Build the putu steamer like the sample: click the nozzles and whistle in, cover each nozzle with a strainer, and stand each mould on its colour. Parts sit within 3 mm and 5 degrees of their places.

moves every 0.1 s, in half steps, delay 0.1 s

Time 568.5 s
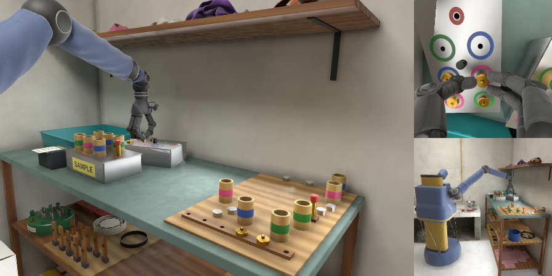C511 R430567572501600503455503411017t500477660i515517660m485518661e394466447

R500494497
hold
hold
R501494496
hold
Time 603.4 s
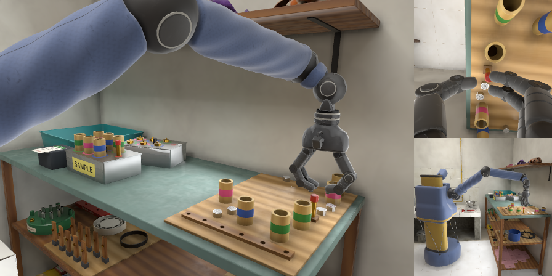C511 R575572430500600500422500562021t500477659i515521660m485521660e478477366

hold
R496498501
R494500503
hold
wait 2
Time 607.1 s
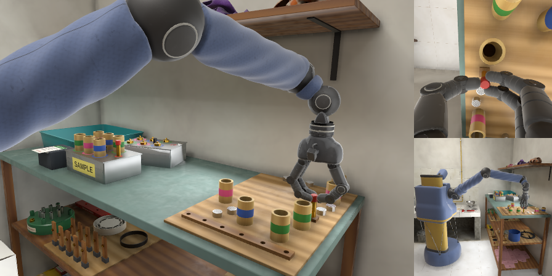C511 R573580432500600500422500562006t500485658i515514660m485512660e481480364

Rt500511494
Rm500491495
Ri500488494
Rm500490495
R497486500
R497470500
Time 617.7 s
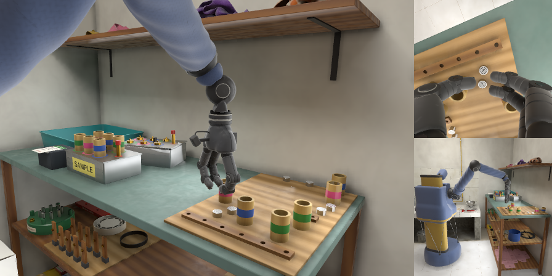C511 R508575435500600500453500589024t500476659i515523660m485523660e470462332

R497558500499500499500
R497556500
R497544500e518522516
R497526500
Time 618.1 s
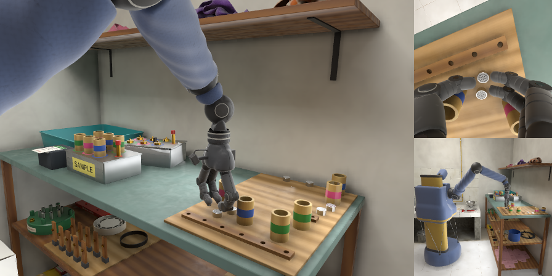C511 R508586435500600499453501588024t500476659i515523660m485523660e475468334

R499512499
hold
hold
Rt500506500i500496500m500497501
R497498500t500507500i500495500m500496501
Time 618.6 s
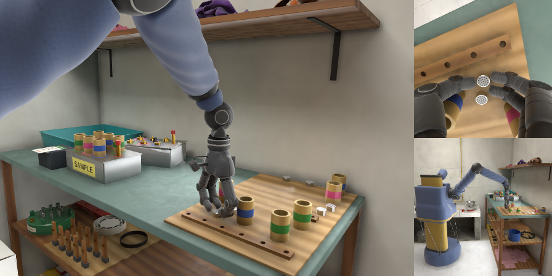C511 R508591435501600500453501589024t500476659i515523660m485523660e476469334

Ri500495500m500495500
Rt500504500i500495500m500495500
Rt500499499i500499499m500499499
Rt500501498i500498498m500498498
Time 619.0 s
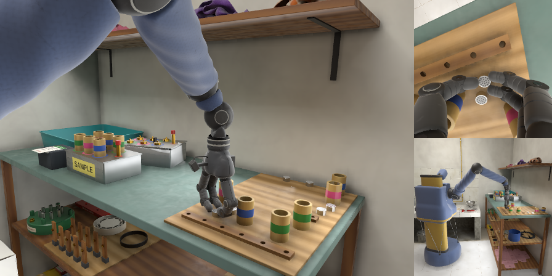C511 R508591435501600500453501588016t500481659i515519661m485520661e476469334

Rt500503497i500497498m500497498
hold
Rt500505498i500496499m500496499
hold
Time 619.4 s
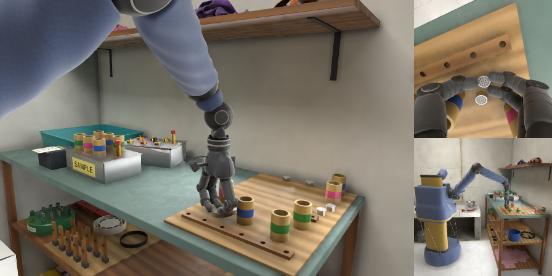C511 R508591435501600500453501589016t500480658i515518660m485519660e476469334

hold
Rm500496498
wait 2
R497490500t500504498i500497498
R497478500t500503498m500497498
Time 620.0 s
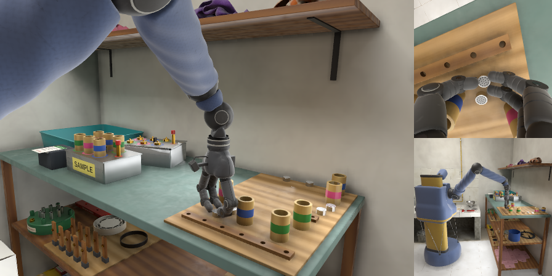C511 R508591435501600500453501589016t500480659i515518660m485519660e476469334

R493456507m500497499
R488440520500498500500i500498499
R472444549499492501500m500498499
R458462574499486501500t500503499
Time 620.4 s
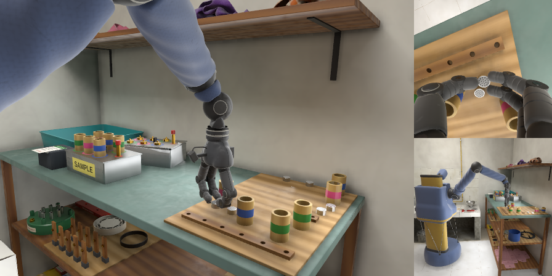C511 R507583437501600500453501588016t500480659i515518660m485519660e473465335

R448480593500482500500t500502499
R445486598500482500500
R443486600500482500500
R443486600501482501500
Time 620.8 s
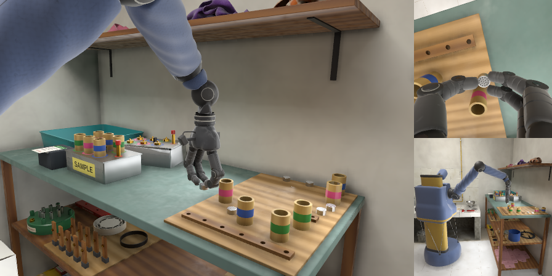C511 R497577455500600499443501582016t500480659i515518660m485519660e471463350

R443486597501482501500e484502590
R445486595503482500500
R443486597503480500500
R446486597501480501500
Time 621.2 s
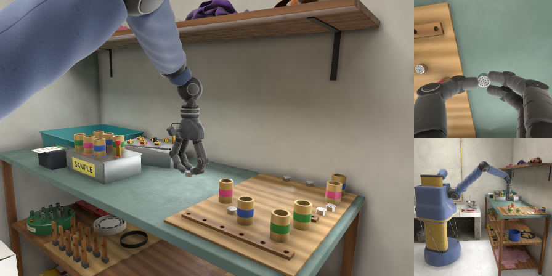C511 R485575477500600499432501574016t500480659i515518660m485519660e467462369

R446484597500482500500
R446486597501482499500
R445484598503482500500e455504594
R445484595504482501500e449504591
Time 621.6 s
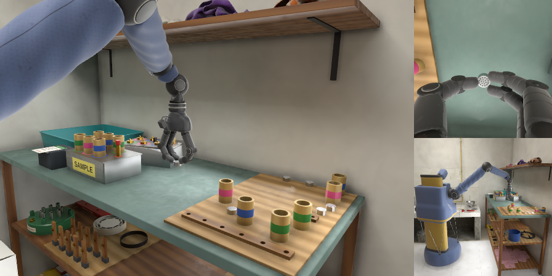C511 R474572498501600498423502564016t500480659i515518660m485519660e459462389

R449484591503482500500e449510588
R451486587503482500500e456522587
R451486587501484501500
R452486586501484501500
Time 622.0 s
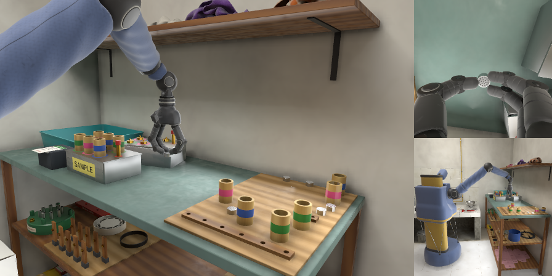C511 R463570518501600499415501553016t500480659i515518660m485519660e447463408

R451484587503484500500e439522587
R451484587503484500500e436526584
R452486586503484500500
R451486587503482500500
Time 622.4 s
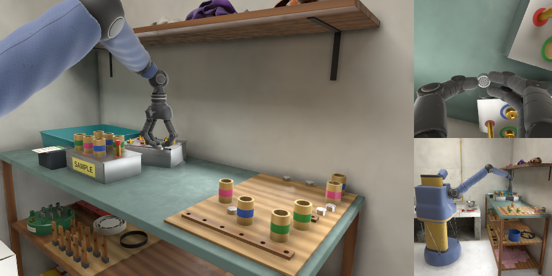C511 R453568538500600499409501542016t500480659i515518660m485519660e433466426

R451484587503482500500e407528582
R449484588503484500500e400532583
R448484590503484500500e403544580
R448484593503482500500e410554576
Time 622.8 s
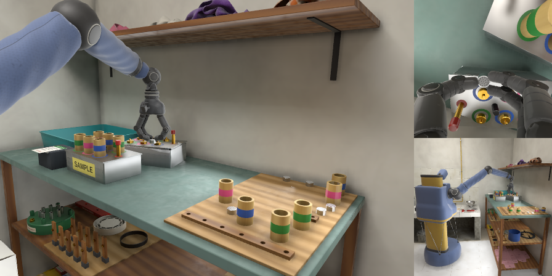C511 R442566557500600499405501531016t500480659i515518660m485519660e412470443

R449486594503482500500e418564574
R446488597503482500500e434578570
R449492594503482500500e452592566
R456494579503484500500e474598559
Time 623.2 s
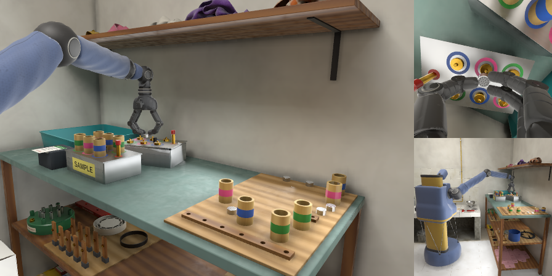C511 R430564578500600498402501518016t500480659i515518660m485519660e393482458

R462492567504486501500e489602552
R468492556504490501500e502610545
R475492543504492501500
R484496527504494501500
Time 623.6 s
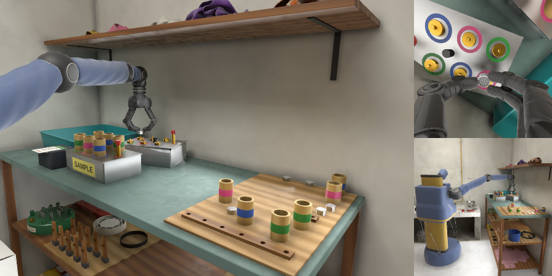C511 R422563594501600498400501507016t500480659i515518660m485519660e388500468

hold
R497494494501500501500
hold
hold
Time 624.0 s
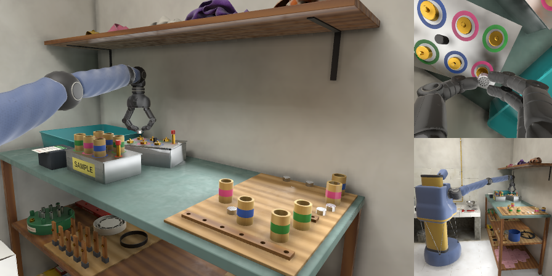C511 R420563599501600499400501504016t500480659i515518660m485519660e389512472

R499498490
hold
hold
R500500486e509492494
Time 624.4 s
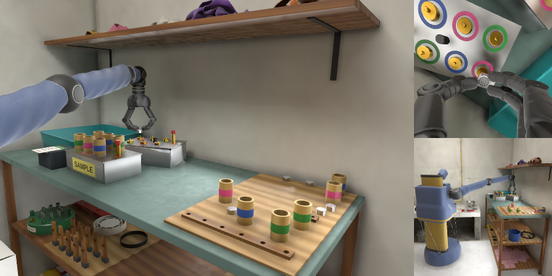C511 R420563599500600499400500504016t500480659i515518660m485519660e389513472

R503504480e506468486
R502504482e507482490
R497506489e507512502
R497514494
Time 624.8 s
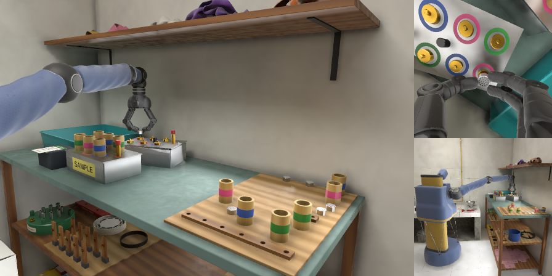C511 R421564597500600500400500504016t500480659i515518660m485519660e390505470

R499516496
R497512494
R497506491
R497500491
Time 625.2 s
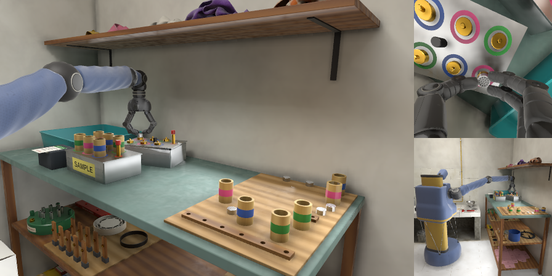C511 R421568597500600499400500504016t500480659i515518660m485519660e390504469

hold
Ri500499500
hold
Rm500499500
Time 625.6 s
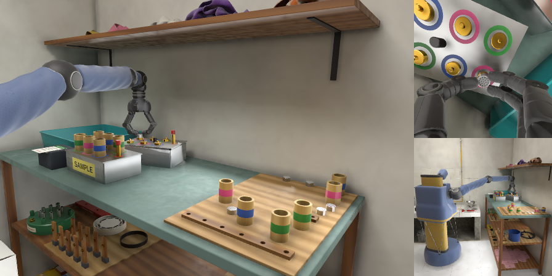C511 R421568597500600500400500504016t500480659i515518660m485519660e390503469

Rt500501500i500499500
R499496496t500499500i500501500m500501500
Rt500497500i500502499m500502499
R497492494t500496500i500504500m500504500
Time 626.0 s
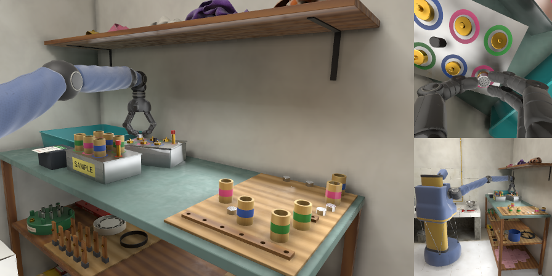C511 R421568597500600499400500504016t500480659i515518660m485519661e390504469

R500474492t500496500i500504500
R509456486500502500500m500502500
R534454469500508500500
R563462453500514500500i500501500
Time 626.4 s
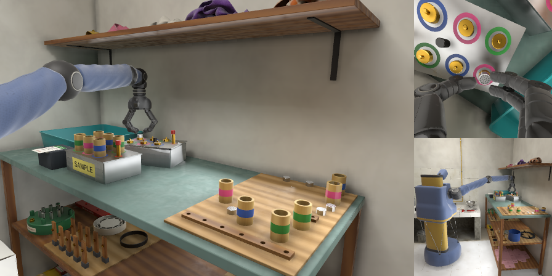C511 R422564597500600499400500505024t500476659i515522660m485523660e391503469

R583466442503516500500
R590470438503518500500
R592472436500518500500
R593474438499520499500
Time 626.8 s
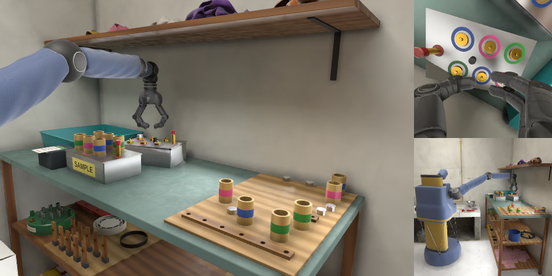C511 R438558586500600501401500516025t500475659i515523660m485523660e398488460

R593480441499520499500
R586486442499518499500
R566492453499512499500
R542494468500508500500
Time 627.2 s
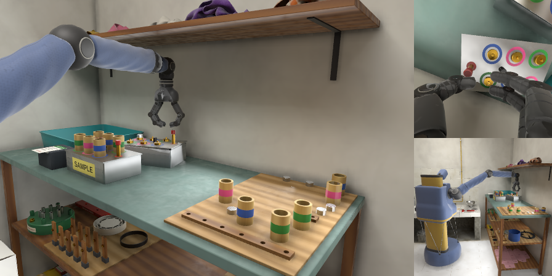C511 R458554574500600500405499530025t500475659i515523660m485523660e407481453

R519494485
R504496493500502497500
hold
hold
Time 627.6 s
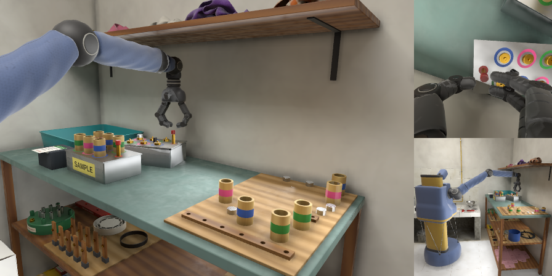C511 R464554570500600501406499534025t500475659i515523660m485523660e410479450

hold
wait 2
R499494496
hold
hold
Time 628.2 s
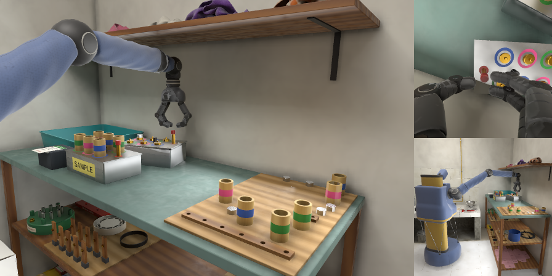C511 R464554570500600500406500534025t500475659i515523660m485523660e409479450

hold
R499506499
R500518500
R500528500499500501500
R500528500
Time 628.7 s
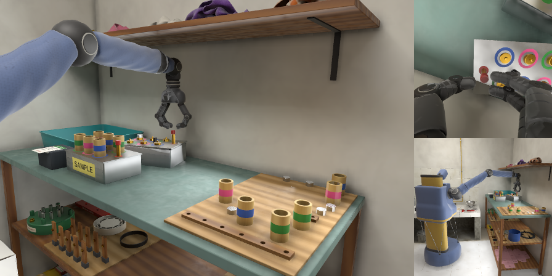C511 R464556571500600500406500534025t500475659i515523660m485523660e409479451

R499520499
R499508496
R497500494
hold
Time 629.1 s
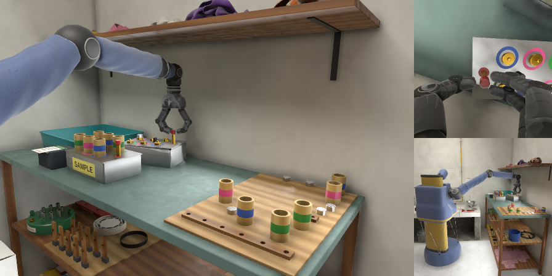C511 R464561571500600500406500534025t500475659i515523660m485523660e410481452

hold
Rt500505500i500496500m500496500
Ri500495500m500495500
Rt500505500i500495500m500495500
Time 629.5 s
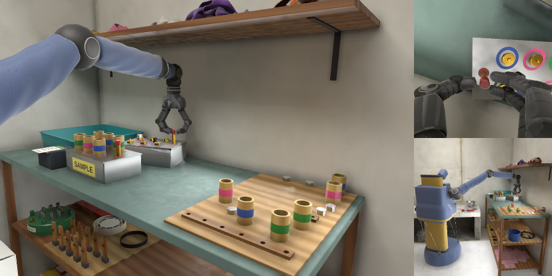C511 R464561571500600500406500534021t500477659i515521660m485521660e410481452

Rt500503500i500495500m500495500
Rt500503500i500495500m500495500
Rt500503500i500495500m500495500
Rt500503500i500495500m500500499
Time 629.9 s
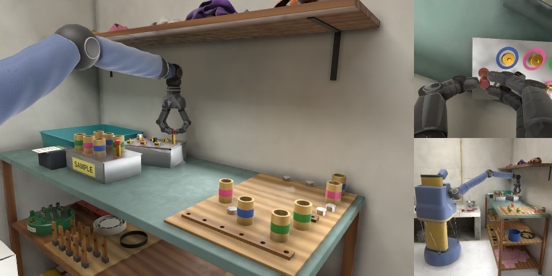C511 R464561571500600500406500534011t500482659i515516660m485516660e410481452

Rt500499499i500499499m500499499
Rt500504497i500497498m500496498
Rt500507495i500494496m500492496
Rt500508495
R499496496i500493497m500492497
Rt500508497
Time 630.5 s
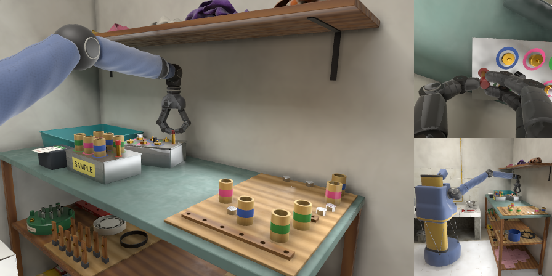C511 R464561571500600500406500534007t500484657i515513660m485514660e410481452

hold
Rt500509496i500492496m500491496
Rt500509495
Rt500510495i500491495m500489495
hold
Ri500490495
Rt500512493i500489494m500488494
R497496497
hold
R494496497
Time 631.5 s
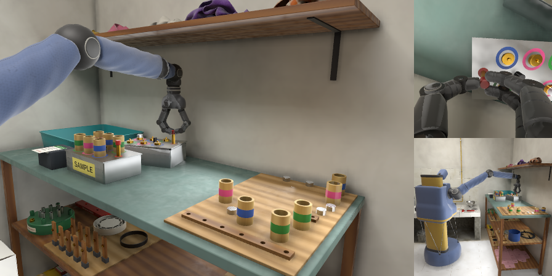C511 R464561571499600500406499534006t500485658i515513660m485514660e411481452

R494496497t500508496i500492496m500490495
R496498499m500491496
R497502497t500507497
R499504496t500508496m500490495
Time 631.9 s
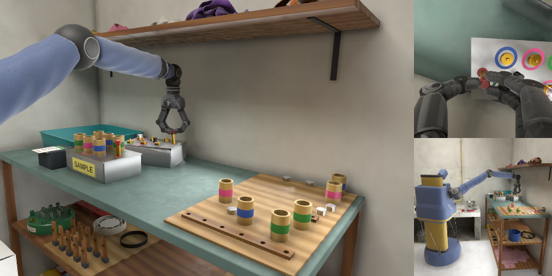C511 R463561571500600500406500534006t500484658i515513660m485514660e410481452

R500506497t500509495i500491495m500489494
R500508497t500511495i500490495m500488494
Rt500511494i500489494
R501508496m500488494
